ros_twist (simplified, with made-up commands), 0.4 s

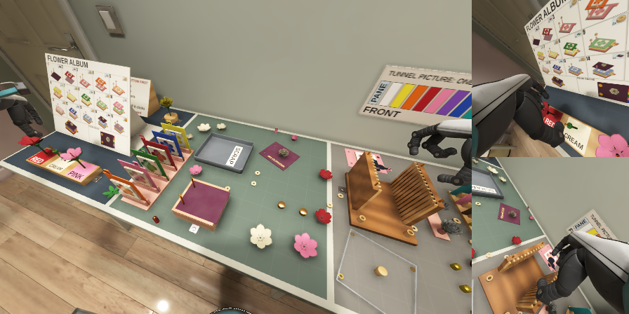R 499 -329 183, 0 0 -100, 97 22 0, 38, tips 15 11 114, 15 83 115, 6 44 74. L 490 669 142, 2 0 -100, -67 -74 -1, 38, tips 15 -10 114, 15 -83 115, 6 -44 74. Base. Head 11 46. Camera 196 15 449, 68 13 -72, 19 -98 0

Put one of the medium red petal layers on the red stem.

right_twist: {linear: {x: 0.000, y: 0.000, z: 0.000}, angular: {x: 0.00, y: 0.00, z: 0.00}}
right_gripper: {position: 0.038}
right_thumb: {thumb_x: 0.000, thumb_y: 0.000, thumb_z: 0.000}
right_index: {index_x: 0.000, index_y: 0.000, index_z: 0.000}
right_middle: {middle_x: 0.000, middle_y: 0.000, middle_z: 0.000}
left_twist: {linear: {x: 0.007, y: -0.233, z: 0.038}, angular: {x: -0.02, y: 0.01, z: -0.40}}
left_gripper: {position: 0.038}
left_thumb: {thumb_x: 0.000, thumb_y: 0.000, thumb_z: 0.000}
left_index: {index_x: 0.000, index_y: 0.000, index_z: 0.000}
left_middle: {middle_x: 0.000, middle_y: 0.000, middle_z: 0.000}
cmd_vel: {linear: {x: 0.000, y: 0.000}, angular: {z: 0.000}}
head: {pan: 0.00, tilt: 0.00}
